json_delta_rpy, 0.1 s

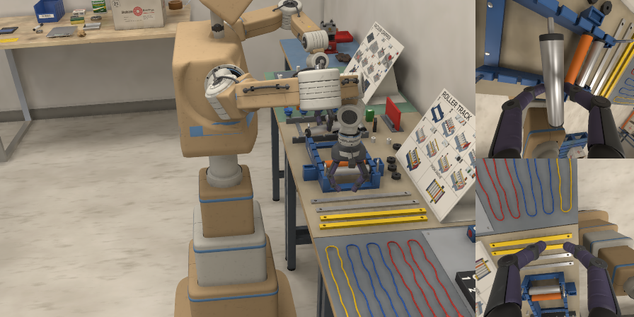R 342 -328 185, 0 0 -100, -98 18 0, 27, tips 0 -22 146, 0 21 147. L 382 115 151, 9 -30 -95, 34 -89 32, 25, tips 0 21 146, 0 -21 146. Base. Camera -5 -1510 995, 3 86 -50, 100 -7 -5

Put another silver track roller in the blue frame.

{"left": {"position": {"x": 0.4, "y": -1.8, "z": -7.3}, "rotation": {"roll": 0.0, "pitch": 0.1, "yaw": -0.4}, "grip": 0.08}}
